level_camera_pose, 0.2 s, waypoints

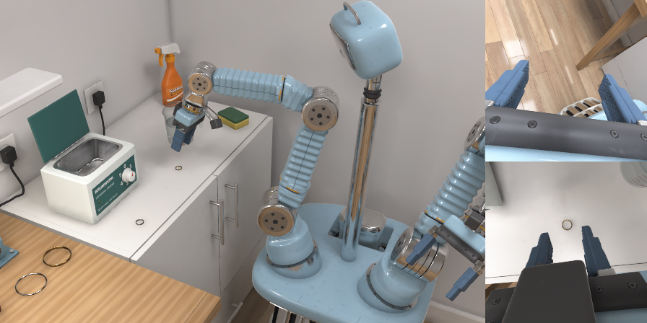R -174 832 1364, -32 94 8, 45 7 89, 42. L 384 807 807, -65 68 -35, -56 -11 82, 94. Camera 921, 0 55 84, 100 0 0
R457708591468594508545507589042 L596702452435568465444489582094

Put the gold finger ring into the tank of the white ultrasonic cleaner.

R455711592472595509534501594042
